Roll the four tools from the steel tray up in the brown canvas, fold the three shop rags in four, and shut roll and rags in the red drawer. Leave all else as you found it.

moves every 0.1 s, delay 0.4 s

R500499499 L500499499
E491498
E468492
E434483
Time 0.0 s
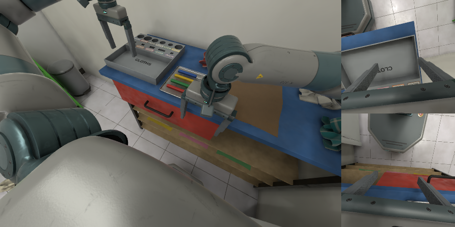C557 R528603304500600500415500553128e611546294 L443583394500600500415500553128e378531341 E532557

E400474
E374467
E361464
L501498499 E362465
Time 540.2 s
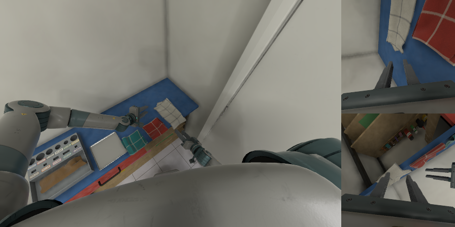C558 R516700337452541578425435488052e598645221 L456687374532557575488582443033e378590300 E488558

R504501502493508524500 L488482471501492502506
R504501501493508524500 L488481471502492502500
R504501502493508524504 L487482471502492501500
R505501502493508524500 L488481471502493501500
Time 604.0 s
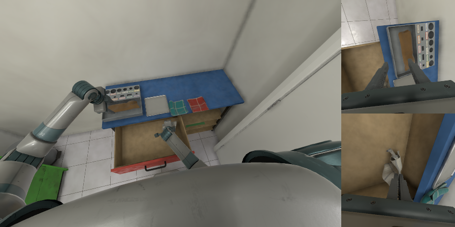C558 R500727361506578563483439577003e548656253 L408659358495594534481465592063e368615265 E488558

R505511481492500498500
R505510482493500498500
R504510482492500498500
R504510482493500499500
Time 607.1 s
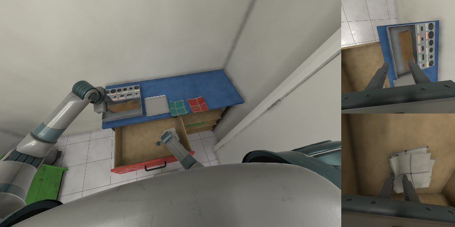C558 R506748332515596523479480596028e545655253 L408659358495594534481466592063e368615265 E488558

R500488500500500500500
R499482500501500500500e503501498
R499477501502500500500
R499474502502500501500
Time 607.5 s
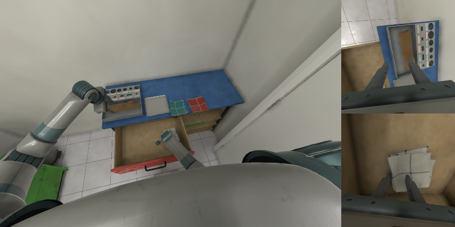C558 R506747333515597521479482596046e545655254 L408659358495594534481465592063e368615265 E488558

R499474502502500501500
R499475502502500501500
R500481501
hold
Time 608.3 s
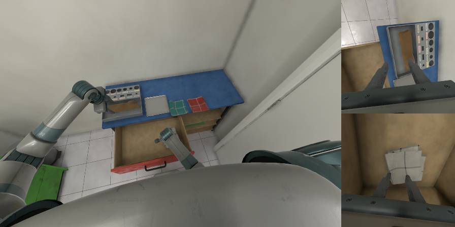C558 R505735333514596524479480596046e546655251 L408659358495594534481466592063e368614265 E488558

R504469507505500503500 L498505510498500500506
R506455510507499504500e514501492 L497507514497499500500
R507450512508499505503e516501493 L496508516496499500500
R507448512508499505500e515501494 L496509517496499500500
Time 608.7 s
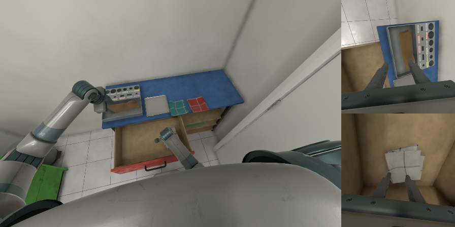C558 R505734334514596524479479596046e546656250 L408659359495594534481466592063e368614265 E488558

R506448511508499505500e513501495 L496509517496499500504
R507448512509499504500e512501496 L495509517496499500500
R506448512509499504500e510500498 L495508516496500500500
R507448511509499504500e509500500 L496509516496500500500
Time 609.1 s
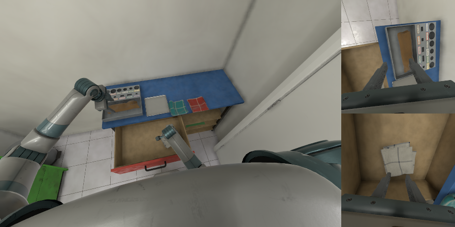C558 R507721337510595531480472594049e550656248 L407661363495595531480469593069e370614269 E488558

R509449512509499505500e511500501 L495509516496500500503
R522461517510499505500e524500499 L496512515496499500500
R536474522512499506500e539499496 L496515515497499500500
R548485526514498506500e552497493 L497517514497499500500
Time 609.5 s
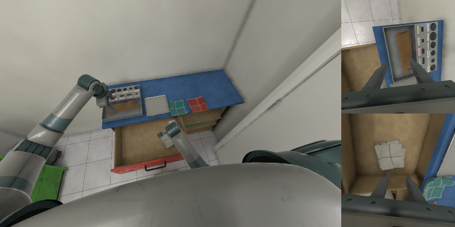C558 R508706340505592539480462590049e554656246 L405665368495596526479473594073e373614274 E488558

R554489528515498506500e559495491 L497519514496500500500
R556490528516498506500e561492490 L497520513496500499500
R557490528516498506500e560490490 L496520513496500499503
R557490528516498506500e559487490 L496520513496500499500
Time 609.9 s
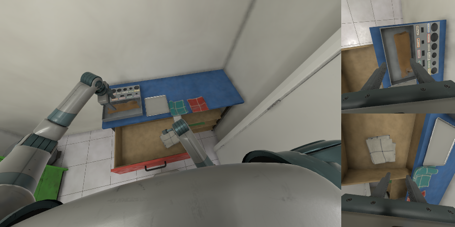C558 R515694346500587549481452586049e560656245 L404669373495597522479478595076e376613279 E488558

R557490528516498506500e558484491 L496520513497500499503
R556490528516498506500e556482492 L497520513496500500500
R556490528516498506500e553481493 L496520514497500500500
R556490528516498506500e550480495 L496520514496500500500
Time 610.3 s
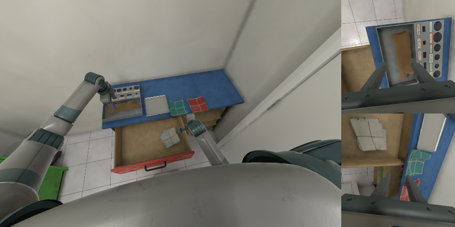C558 R532691355493578562483437576049e578654242 L402675378496598517478482596079e380613284 E488558

R554490526515498505500e545480496 L496519512
R540491519512498504500 L497514509498500499500
R524494510507499502500 L498507504499500500500
hold
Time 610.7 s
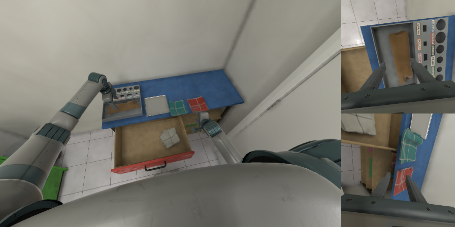C558 R549689364487566574486425564049e596649239 L401682382497599513478487597081e385612289 E488558

hold
hold
hold
hold
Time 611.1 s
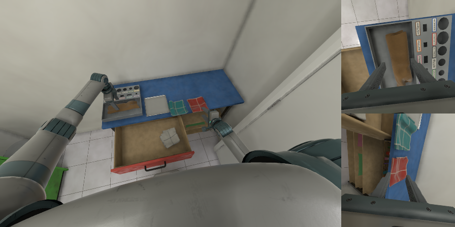C558 R560687369483556581488417555049e607644237 L400687385498599510478490597081e389611294 E488558

hold
R499499499 L500499499
hold
hold
R500506502506500501500 L500502500
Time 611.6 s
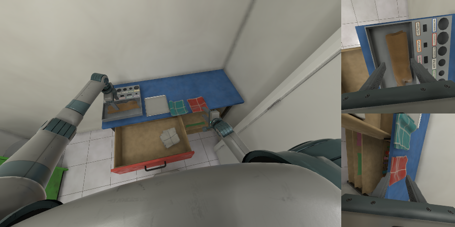C558 R561687370483556581488417555049e608643237 L400687385497599510478489597081e390611294 E488558

R501512504512500503500 L499506501499500499500
R502519505516500504500 L499508502
R503520505518500504500 L499509502
R503520505519500504500 L499509502499500500500
R503520505519500504500 L499510502499500500500
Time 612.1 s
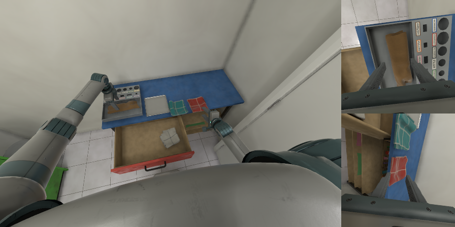C558 R561687370483555582488416554049e607644237 L400687385497599510478489597081e390611294 E488558

R503520505519500504500 L499510502499500500500
R503520505519500504500 L499510502499500500500
R503520504519500504500 L499510502499500500500
R503518503518500504500 L499509502499500500500
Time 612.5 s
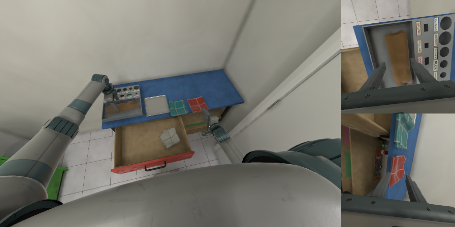C558 R561693372481539590492408538049e598647232 L399690386498600509478491597081e392611296 E488558

R502512502514500503500 L499506501
hold
L500501499
R500500499
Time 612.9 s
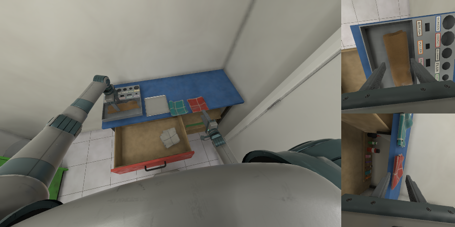C558 R563700374479519596496402519049e587651232 L399693387498600508478492597081e395610298 E488558

hold
hold
hold
R500499502 L500501499
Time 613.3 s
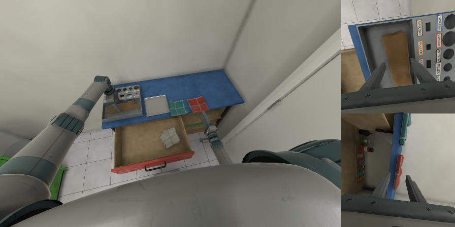C558 R563703375479507597499400507049e581653236 L399695387498600507478493597081e396610299 E488558

R500499504 L500502499
R499499506 L500504499
R499500507 L501505499
R499500507500500500497 L501506498
R499500507 L500506498
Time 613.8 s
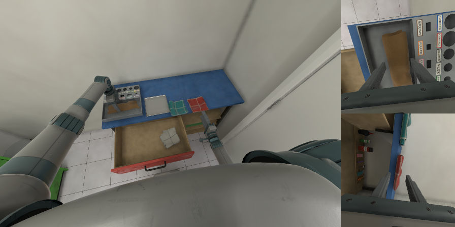C558 R563703375479507597499400507049e581653237 L399696388498600507478493597081e397610299 E488558

R499499507 L500505498
R499499507 L500505499
R499499507 L500505499
R499500507 L500505499
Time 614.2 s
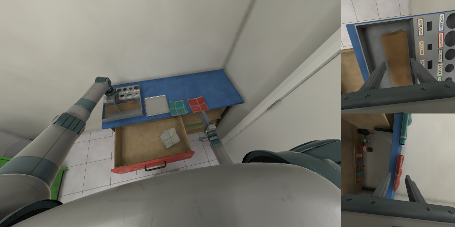C558 R563703377479507597499400507046e581653239 L399698387498600507478493597081e398610300 E488558

R499500507 L500505499
R499500507 L500505499
R499499507 L500506498
R499499508 L501505499500500499500
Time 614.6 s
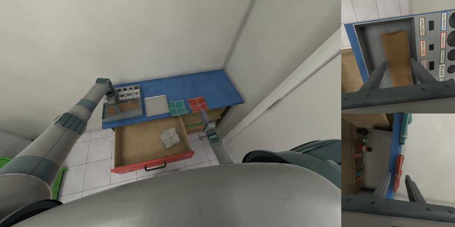C558 R562703380479507597499400507046e581654241 L399700387498600507478493597081e399610300 E488558

R499499507 L501505499
R499499507 L501505499
R499499505
R499499503
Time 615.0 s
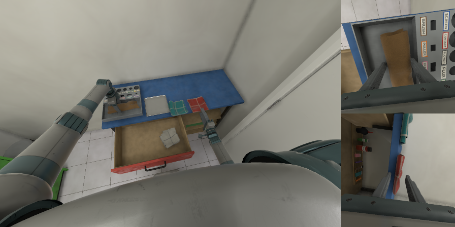C558 R562703382479507597499400507046e580654244 L399702387498600507478493597081e400611301 E488558

L500500498
hold
hold
hold
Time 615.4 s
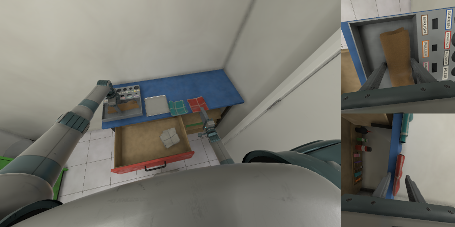C558 R562703384479507597499400507046e580654246 L399703388499600507478493597081e401611301 E488558

R500500499500500500494 L500499499500500500492
R500500499500500500488 L500499499500500500484
R500501499
R500501499500500500494 L500499499500500501490
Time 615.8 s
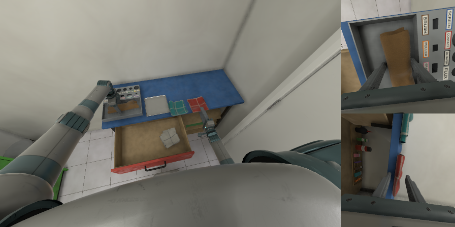C558 R562703385479507597499400507046e580654246 L399704387499600507478493597081e401611301 E488558

R500502499
R500502499500500500495 L500501498500500500490
hold
R499501499501500500494 L499500498500500500493
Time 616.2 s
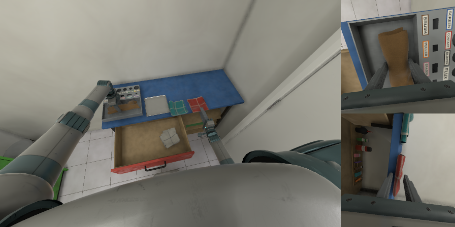C558 R562704385479507597499400507028e580654246 L399704388499600507478493597058e402611301 E488558

R500501498
R500501498501500500494 L500498498500500501490
R500501498
R500502499500500500497 L500499499500499500492
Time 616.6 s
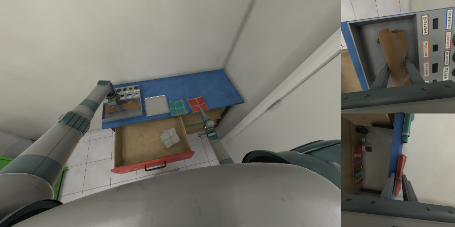C558 R562705385479507597499400507017e580654247 L399704388499600507478493597040e402611301 E488558

R500502499
R500502499500500500495 L499500499500500500492
R500502499
hold
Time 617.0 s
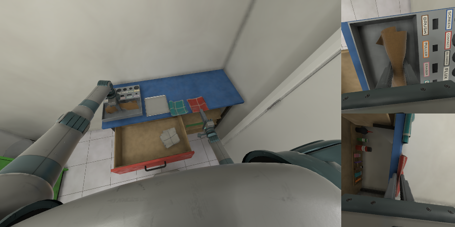C558 R561705384479506597499400506007e579654247 L399704387498600507478493597029e402611301 E488558

L500499498500500500500
R500500499
hold
hold
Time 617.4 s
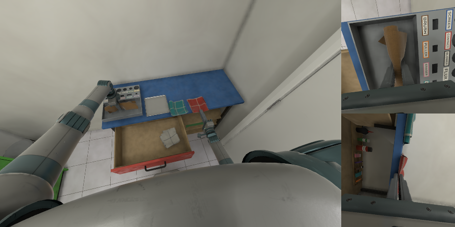C558 R561706384479506597499400506004e579654248 L399704387498600507478493597017e402611301 E488558

hold
hold
hold
L501498499500500500493
L501498499500500500491
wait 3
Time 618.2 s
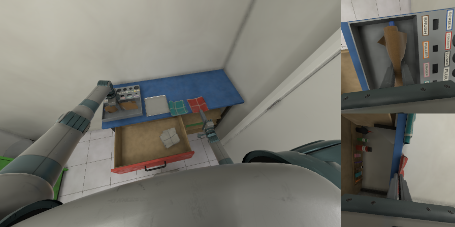C558 R561706384479506598499400506004e579654248 L399704388498600507478493597017e402611302 E488558

hold
hold
hold
hold
hold
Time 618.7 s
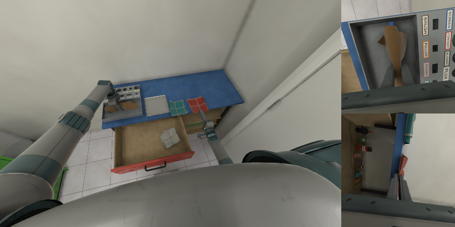C558 R561706384479506598499400506004e579654248 L399704388498600507478493597017e402610302 E488558

hold
L501498499
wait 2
R500495499499500500500 L501493498
R500491499498500500500 L501488498501500500500
R500486499497500500500 L500483497
R500484499496500500500 L500482496
R500483499496500499500 L500481496501500500500
R501484499 L500481497
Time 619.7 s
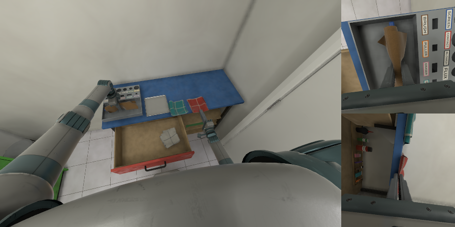C558 R561706384479506598498400506004e579654248 L399703388498600507478493597017e402610302 E488558

R501484499497500499500 L500480498501500500500
R501484499497500499500 L501481498
R500488499 L500486498
hold
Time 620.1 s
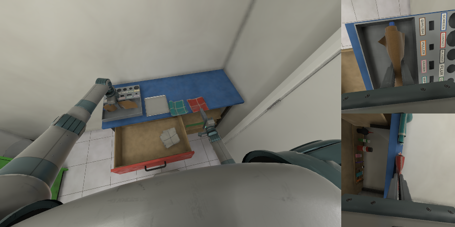C558 R561702384479510597498401510004e581654244 L399698387498600508478492597017e398611299 E488558

hold
hold
L501498499
hold
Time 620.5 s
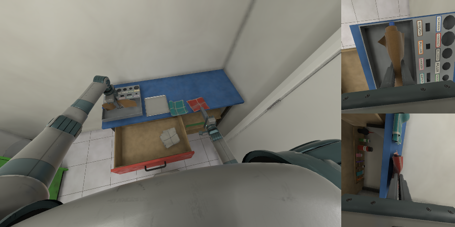C558 R562697384479514597497401513004e584653242 L399693387498600508478491597017e394611297 E488558

hold
hold
hold
L501491498501500500500
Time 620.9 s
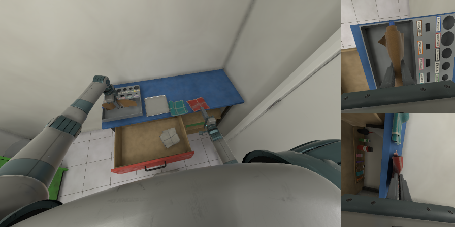C558 R562697384479514597497401513004e585653241 L399693387498600508478492597017e394611297 E488558

L502484497
L503478497501501501500
L503476496501501501500
L503475496
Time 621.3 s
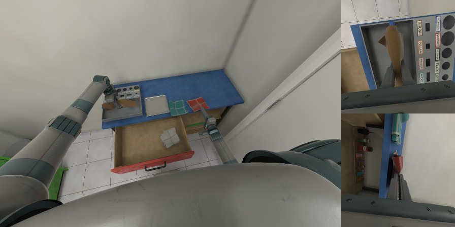C558 R562697384479514597497401513004e585653242 L399693386498600508478492597017e394611297 E488558

L504476495501500500500
L509481489502500500500
L513488482
L517494477502500500500
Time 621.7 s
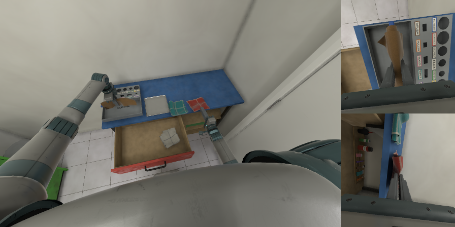C558 R562697384479514597497401513004e585653242 L400687386498599510479490597017e391611295 E488558

L519496475
L520497475502500500500
L521497474
L521498474
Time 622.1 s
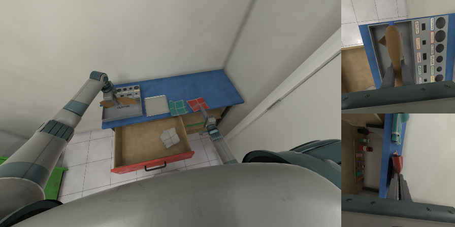C558 R562697384479514597497401513004e585653241 L403682383497599512479488597017e388611292 E488558

L520497474501500501500
L520498474502500501500
L520498474
L519500473502500500500
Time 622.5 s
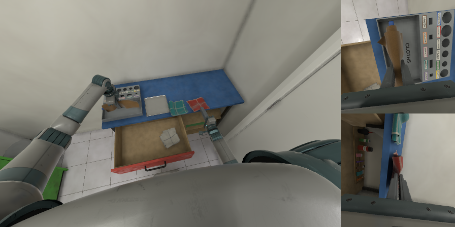C558 R562697384479514597497401513004e585653242 L409681375497599514479486597017e385615286 E488558

L518502472502500500500
L517503471
L518504472502500500500
L518504472
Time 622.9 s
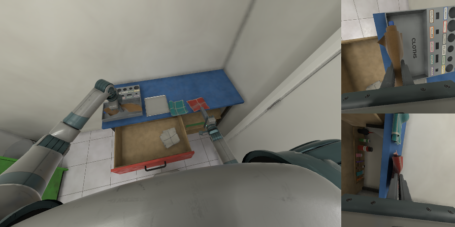C558 R562697384479514597497401513004e585653242 L415681368496599516479484596017e383619280 E488558

L517505472502500501500
L517505471
L517504472502500501500
L518504471502500500500
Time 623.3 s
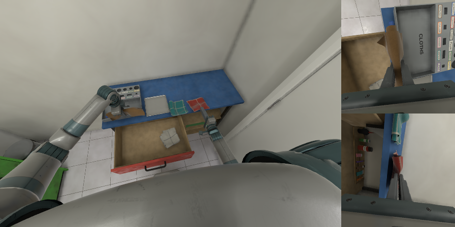C558 R562697384479514597497401513004e585653242 L420682359496598518479482596017e382622274 E488558

L518504472502500500500
L517505471502500500500
L517506472
L514512476502500501500
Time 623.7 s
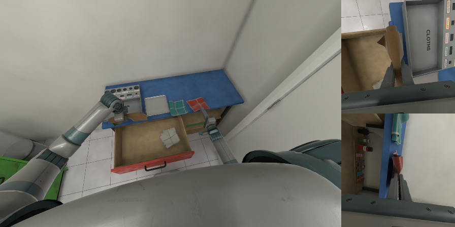C558 R562697384479514597497401513004e585653242 L425683351495598520479480596017e381626268 E488558

L511519480502500501500
L508525484502500501500
L506528485502501500500
L506529486503501500500
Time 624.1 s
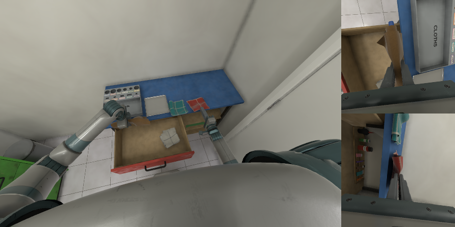C558 R561697384479514597497401513004e585653242 L431685343495597522479477595017e381629262 E488558

L505529485503500500500
L506529485503500501500
L506529486
L505529490502500501500
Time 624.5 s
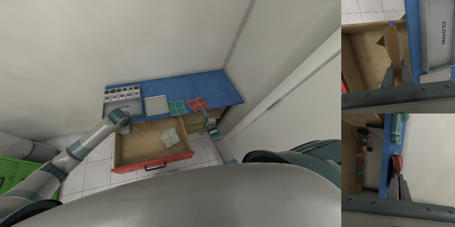C558 R561697385479514597497401513004e585653242 L433693338494597524479475595017e383632257 E488558

L503530493502500500500
L501530496
L501530498
L501530498501500500500
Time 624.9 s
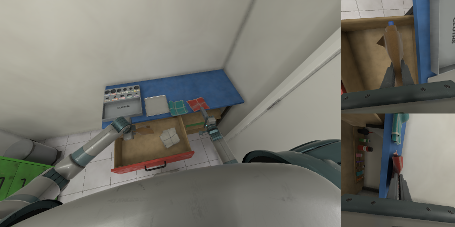C558 R561697385479514597497401513004e585653242 L435702334494596527479473594017e384635252 E488558

L500530499
L500530499501500501500
L500530499
L500530498502500500500
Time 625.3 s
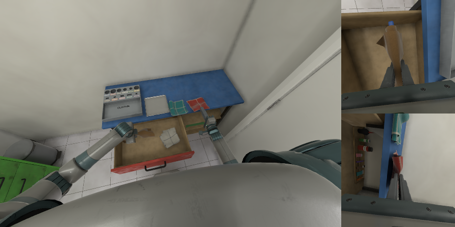C558 R561697385479514597497401513004e585653242 L435712333494596528479472594017e386637249 E488558

L500530498
L500530498
L500529499
L500529498501500501500
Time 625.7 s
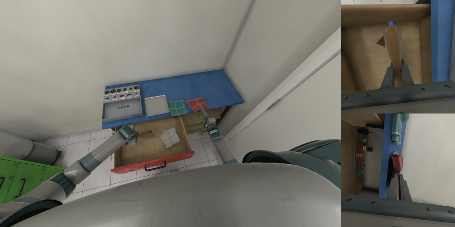C558 R561697385479514597497401513004e585653242 L435722333493596529479471593017e389639248 E488558

L500528498
L500520498
L500511499
L500504499
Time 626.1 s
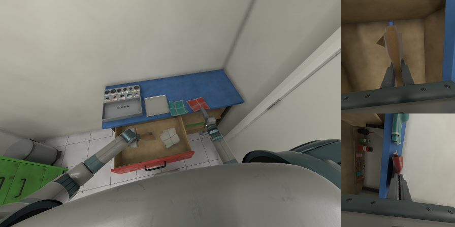C558 R561697385479514597497401513004e585653242 L435732332494595530479470593017e392641247 E488558

hold
hold
hold
hold
